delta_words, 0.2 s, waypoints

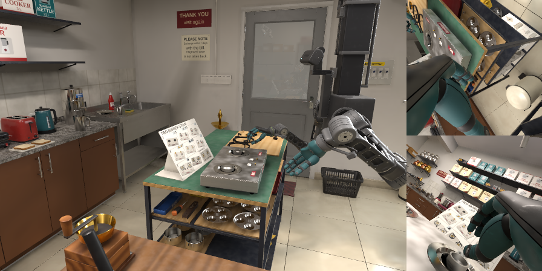R 301 476 1648, -73 65 -22, -62 -76 -19, 22, tips 15 28 125, 24 66 125, 7 65 125, -10 40 66. L 333 391 933, -75 64 -17, -12 -38 -92, 96, tips 15 12 123, 21 -106 124, 4 -106 125, -13 -107 122. Base. Camera 1496, 0 26 97, 100 0 0

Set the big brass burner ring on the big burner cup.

R right 0 open 12t500484502i498519503m498485486r500500500 L right 0 B500500500
